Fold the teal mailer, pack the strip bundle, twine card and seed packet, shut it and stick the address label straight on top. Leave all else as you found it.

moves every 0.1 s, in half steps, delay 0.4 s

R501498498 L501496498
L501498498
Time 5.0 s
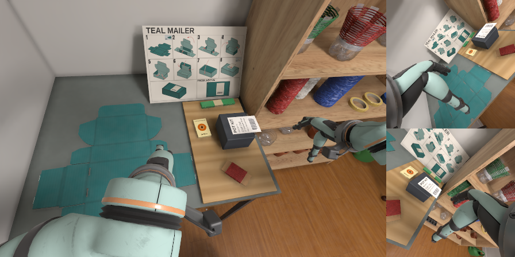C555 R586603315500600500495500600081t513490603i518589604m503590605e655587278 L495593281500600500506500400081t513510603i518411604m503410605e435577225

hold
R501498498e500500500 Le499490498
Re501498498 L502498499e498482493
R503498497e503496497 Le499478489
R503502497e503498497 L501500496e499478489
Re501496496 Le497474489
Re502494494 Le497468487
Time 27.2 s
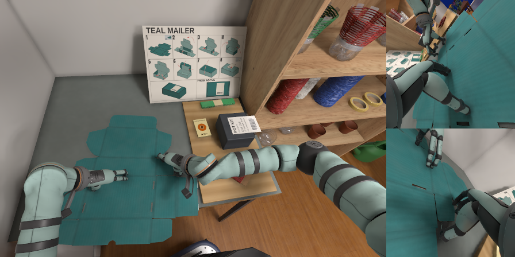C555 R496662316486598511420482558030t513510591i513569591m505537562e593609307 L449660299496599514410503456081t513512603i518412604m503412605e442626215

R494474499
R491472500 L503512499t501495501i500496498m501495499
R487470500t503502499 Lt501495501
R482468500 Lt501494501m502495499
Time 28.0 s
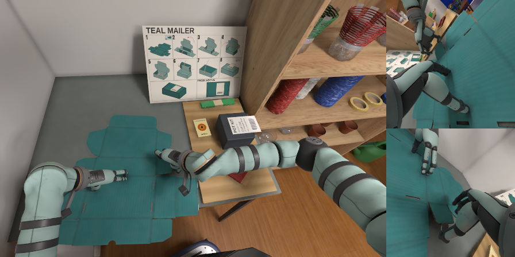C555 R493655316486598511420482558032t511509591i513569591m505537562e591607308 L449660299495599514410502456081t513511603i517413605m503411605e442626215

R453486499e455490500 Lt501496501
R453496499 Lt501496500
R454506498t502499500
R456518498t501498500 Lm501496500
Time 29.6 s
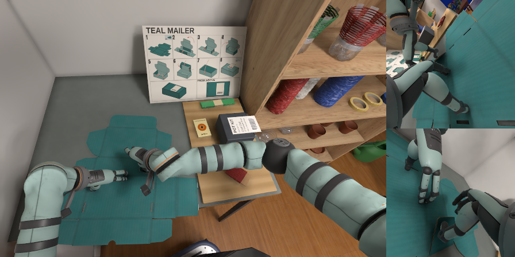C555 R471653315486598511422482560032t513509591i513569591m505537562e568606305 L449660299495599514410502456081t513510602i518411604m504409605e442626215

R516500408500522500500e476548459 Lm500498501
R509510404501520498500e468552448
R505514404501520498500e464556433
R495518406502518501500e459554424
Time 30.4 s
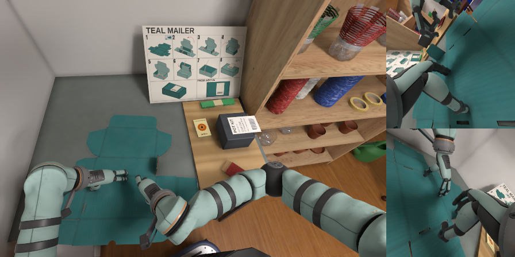C555 R481648286489598514441482579031t513510591i513569591m505537562e569619294 L449660299495599514410502456081t513510602i518411604m503410605e442626215

R458524428510506507500e429476458 Li500497498
R475512456506504505500e457482474 Li500496498m501500501
Re486492493
R503498499 Li501496498
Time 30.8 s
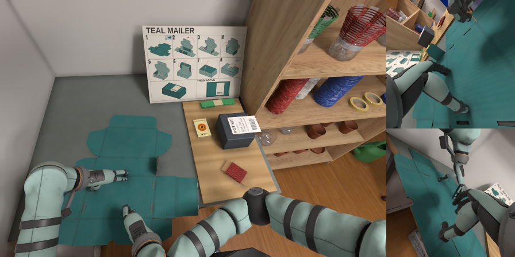C555 R473654267486596523449474582031t513510591i513569591m505537562e557626278 L449660299495599514410502456081t513510602i518411604m504410605e442626215

Li501496498
Li501496498
Li500495497
Li500495497
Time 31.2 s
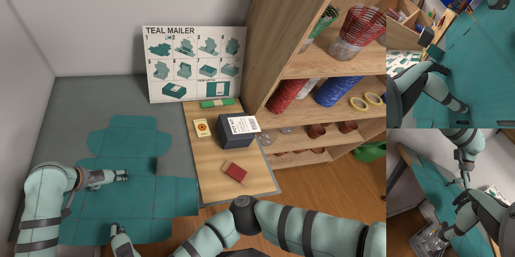C555 R469657259484595527452468582031t513510591i513569591m505537562e547623272 L449660299495599514410502456081t513510602i518411604m504410605e442626215

R503498504 Li500495497
Li500499500
R502498501 Li500501501m500501501
Li500502501
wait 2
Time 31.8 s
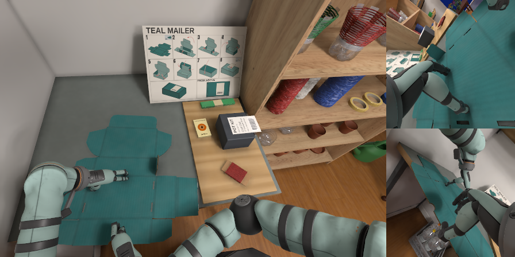C555 R469657259484595527452469582031t513510591i513569591m505537562e548623272 L449660299495599514410502456081t513510602i518409603m504410605e442626215

hold
hold
Lm501501500
hold
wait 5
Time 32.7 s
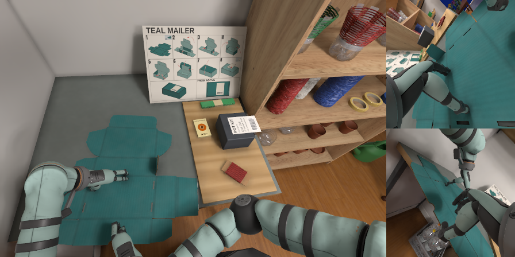C555 R469657259484595527452469582031t513510591i513569591m505537562e548623272 L449660299495599514410501456081t513510602i518411604m503410605e442626215

Lm501502501
hold
hold
Li499501501m501502502
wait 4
Li501500500
hold
Li501499500
Lm500502501
R502508501
R502520501
R504526502507502504500
R503526504513502509500
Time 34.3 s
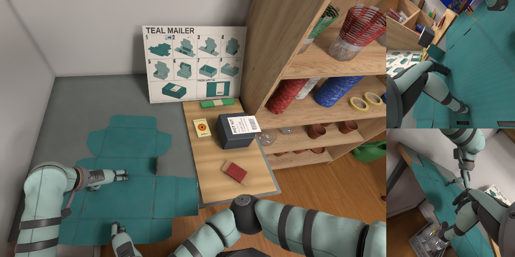C555 R469657259484595527452469582031t513510591i513569591m505537562e548623272 L449660299496599514410502456081t513510602i518411604m504410606e442626215

R503518513512504508500 Lm501502500
R503510521507506504500
R503498526504504502500
R501484525500504500500e499492515
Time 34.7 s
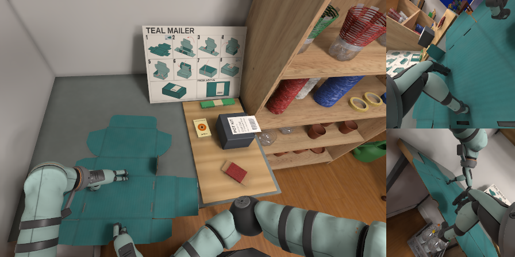C555 R469661260484594529453466582031t513510591i513569591m505537562e548623272 L449660299496599514410502456081t513510602i518410604m503410606e442626215

R500470518496504498500e497492514 Li500501500
R502460514491504496500e497490514
R502454519487504494500e494482522
R500452527486506493500e492474530 Lm501502501
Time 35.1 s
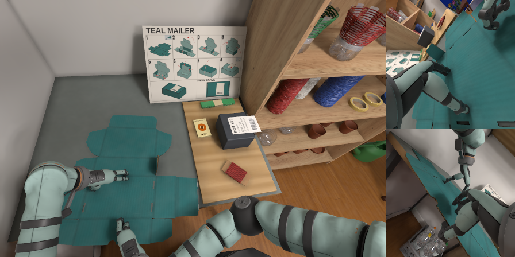C555 R469663264481591536457459581031t513509591i513569591m505537562e548624272 L449660299495599514410502456081t513511602i518410604m503410605e442626215

R498456537484506492500t499503499e491468536
R498464546482504491500t499503498e494464544
R501474552484504492500e499460548 Li500501500m502502501
R503482557487506494500t499503498e505466545
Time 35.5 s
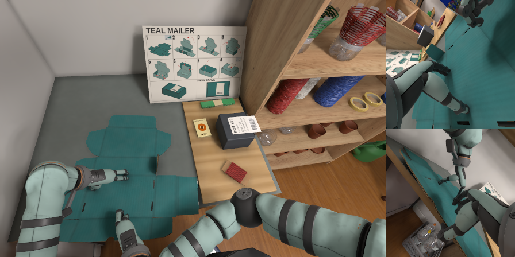C555 R469655268485594530459467585032t513508592i513569591m505537562e548621276 L450660299494599513410500456081t513511602i518411604m503410605e442626216

R505492558491506496500e510476534
R507502555e514484527 Li500502501
R507510548500504500500e514488522 Lm503503501
R507518544500506500500t498501499 Li500503501m503504501
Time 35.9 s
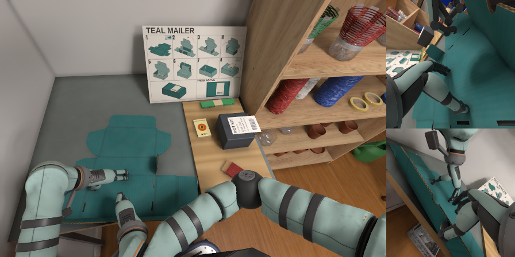C555 R469649277492598519460479589031t514509591i513569591m505537562e547613285 L449660299494599513410501456081t513510602i518411604m503410605e442626216

R507522535500504500500 Lm504504501
R508522529500504500500 Li500503500
R511516519500504500500t497500499 Lt500496500i500504501
R512510512500504500500 Li500506502
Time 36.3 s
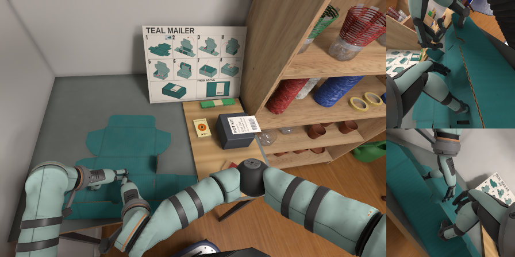C555 R470651288494598516464482591029t514511590i513569591m505537562e549610291 L449660299495599514410501456081t513510602i518412604m502410605e442626215

R511500496498498499500 Li500508502m505505501
R510486476496492498500t494500499 Li500508502
R512480457496492498500e499508493
R518480444e498518481 Lt501497501i499508502
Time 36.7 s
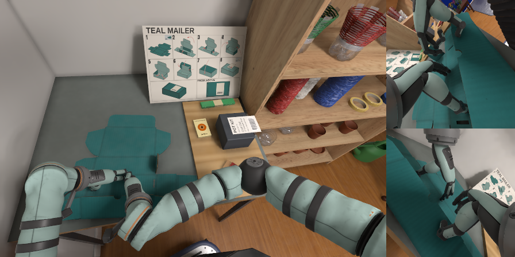C555 R471653291494599516467483593030t516511590i513569591m505537562e551609292 L449660299495599514410502456081t512509602i518413604m502409605e443626215

R531492437t499499500e510538471 Lm502503501
R542506438t500498500e523552462 Li499509502m501503501
R556512459499492497500t501498500
R566510483497482496500t502499500 Lm501502501
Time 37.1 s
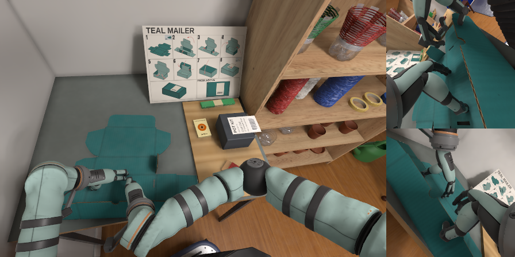C555 R473651286494599513463486592029t511511590i513569591m505537562e552611292 L450660299496599514410502456081t513509602i518415605m505411605e442626215

R563516491495486497500
R549520486t502500500 Lm500502501
R537512511497500496500
R525500548e532476543 Lm500501500
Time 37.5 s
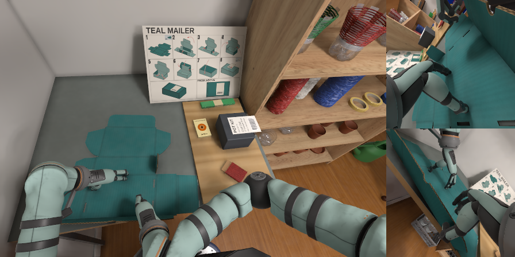C555 R484651274494599512459486590031t511510591i513569591m505537562e557620286 L450660299496599514410503456081t512509602i517416606m505412606e443626215

R506494565e519460552 Lt502497500m500501500
R486494564e505460540 Lt503497500
R468496556500500500500e489464526 Li501508501m499500500
R454496544e472468515 Lt503497501
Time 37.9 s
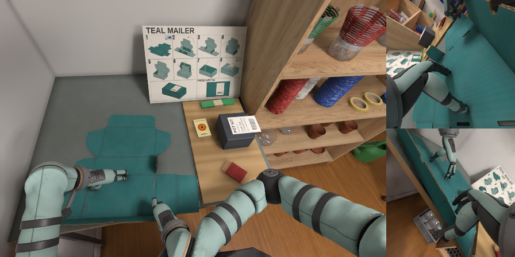C555 R494654275495599510455489588031t513510591i513569591m505537562e568623290 L450660299496599514410503456081t512509602i517417606m504412606e443626215

R445502526
R439508510 Lm499499500
R445510495 Lm500499500
R453512481 Li501509502
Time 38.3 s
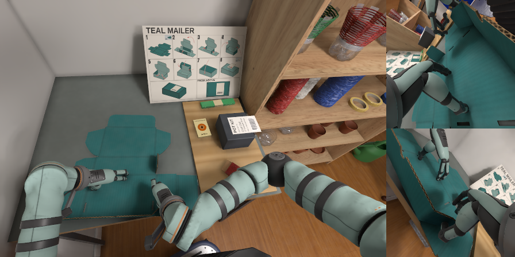C555 R490654288495599509455490588031t512509591i513569591m505537562e569614299 L450660299496599514410503457081t512509602i517417606m504412606e442626215

R466512474
R478510476
R500500496t502500500e497496501
R522488520e521490521 Lt503498500
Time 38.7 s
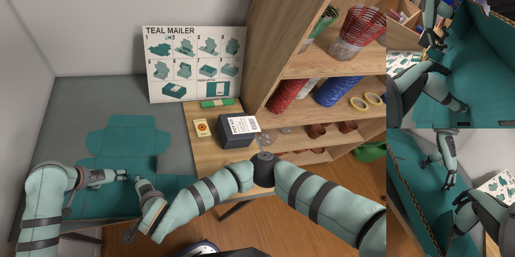C555 R477656290496599509455490588031t512510591i513569591m505537562e559611297 L450660299496599514410502457081t513509603i517417605m503411606e442626215

R540484527e540496528
R554484522e548502528 Li502510502
R552474508502500501500
R544460488t499500500
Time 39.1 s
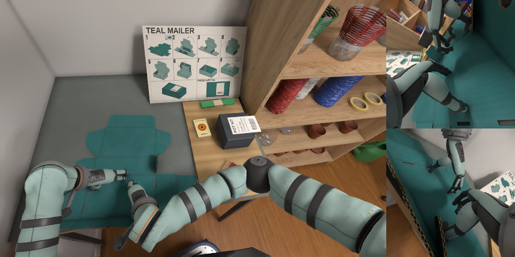C555 R475657287495599509454489588031t513510591i513569591m505537562e554611294 L450660299496599514410502457081t513508603i517416606m504411606e442626216

R530450466503500499500
R521448448
R511464459e488518479
R503486484 Li501509502
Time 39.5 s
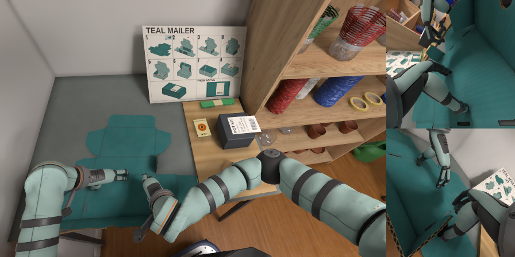C555 R485652290494599510454489588031t514510591i513569591m505537562e564611299 L450660299496599514410503457081t513509602i518417606m504411606e442626215

hold
R500498500 Li501508501
hold
Li502507501
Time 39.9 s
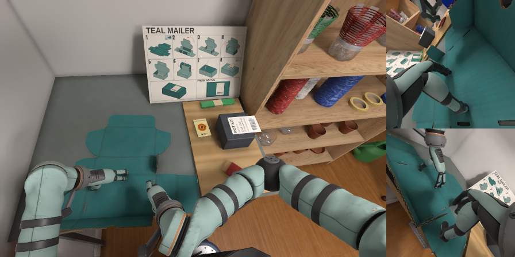C555 R489643282494599511454488588031t513510591i513569591m505537562e565615296 L450660299496599514410503456081t513509602i517417606m504411606e442626215

hold
R499498497 Li501508502
hold
R500498500
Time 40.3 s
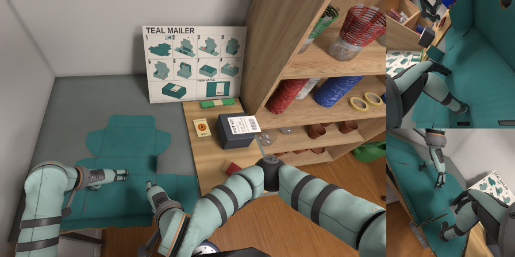C555 R489643282495599511454488588031t513510591i513569591m505537562e564615296 L450660299496599514410503456081t513509602i517417606m504411606e442626215

hold
hold
Li502507501
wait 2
Lt503498500i502507501
